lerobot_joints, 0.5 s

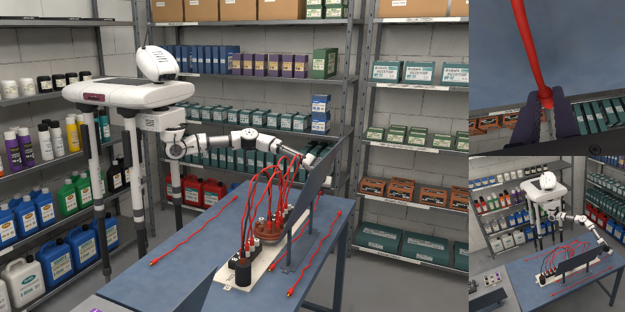R joints -41 96 114 52 -76 -86 70, 869 329 55, -7 57 -82, -99 -13 0, 15. Torso joints 676. Base. Camera 1328 -1438 835, -45 84 -31, 88 47 -1
{"j1.pos": -41.1, "j2.pos": 95.6, "j3.pos": 113.7, "j4.pos": 51.8, "j5.pos": -75.7, "j6.pos": -85.9, "j7.pos": 70.0, "grip.pos": 14, "t1.pos": 676.2, "forward.pos": 0.0, "left.pos": 0.0, "turn_left.pos": 0.0}

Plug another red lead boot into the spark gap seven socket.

{"j1.pos": -48.3, "j2.pos": 103.3, "j3.pos": 113.2, "j4.pos": 56.1, "j5.pos": -71.0, "j6.pos": -84.4, "j7.pos": 79.7, "grip.pos": 0, "t1.pos": 677.0, "forward.pos": 0.0, "left.pos": 0.1, "turn_left.pos": 0.0}
